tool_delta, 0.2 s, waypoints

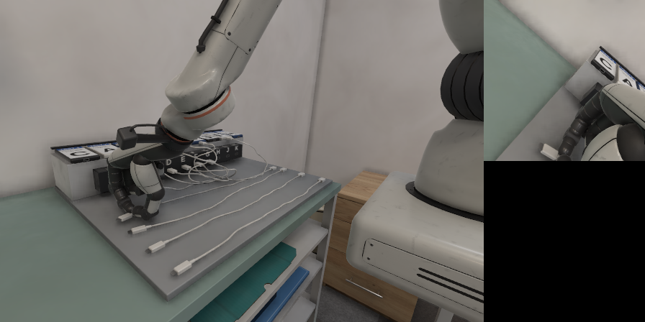R -206 243 428, -8 99 6, -85 -11 52, 0, tips 24 55 153, 28 72 155, 9 63 90, -14 59 80, -31 59 73. Base. Camera 254, 1 27 96, 100 -5 0

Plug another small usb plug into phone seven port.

R500501485500500501500t502514494i503486492m500501499r499502498l501499501 B500500500
